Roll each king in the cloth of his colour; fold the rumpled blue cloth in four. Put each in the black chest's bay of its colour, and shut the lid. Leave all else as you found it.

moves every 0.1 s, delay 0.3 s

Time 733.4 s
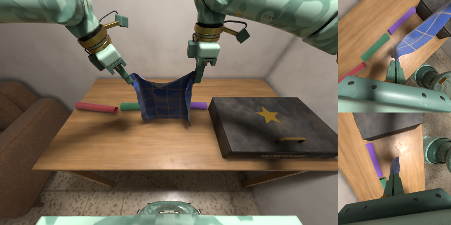C550 R526558337500600500499500400002e588516301 L467558337529594519554500416002e394505285 E500550

hold
hold
hold
hold
hold
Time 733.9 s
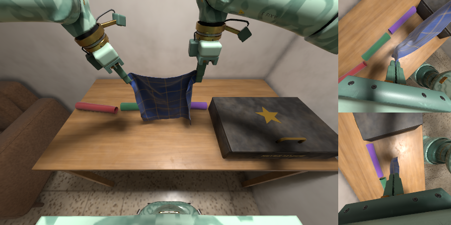C550 R527557337500600500499500400002e588516301 L466558337529594519554500416002e393505284 E500550

hold
hold
hold
hold
hold
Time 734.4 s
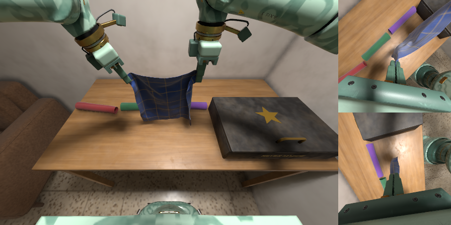C550 R527557337500600500499500400002e588516301 L466558337529594519554500416002e393505284 E500550

hold
Re500493499
Re499482494
Re497473491
Re497472489
Re494472489
Re492472488
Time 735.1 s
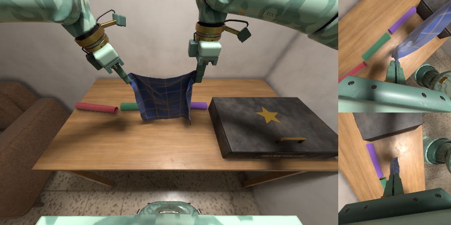C550 R527558337500600500499500400002e587509299 L466558337529594519554500416002e393505284 E500550

Re490473488
hold
hold
hold
hold
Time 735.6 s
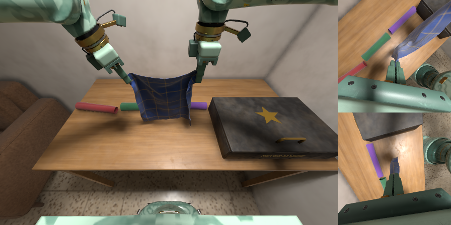C550 R527558337500600500498500400002e584497293 L466558337529594519554500416002e393505284 E500550

hold
hold
hold
hold
R502499499502500494500 L499499498
R504499499504500489500e484488497
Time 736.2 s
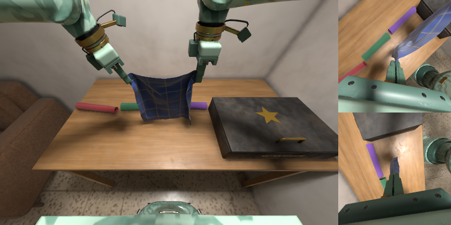C550 R527558337500600500499500400002e584497293 L466558337529594519554500416002e393505284 E500550

R504499498505501487500e481486496 L498499498
R504499498505501487500e480488497 L498500498
R504499499505501487500 L498500498
R504499499505501487500
R504499498505501486500 L498499499
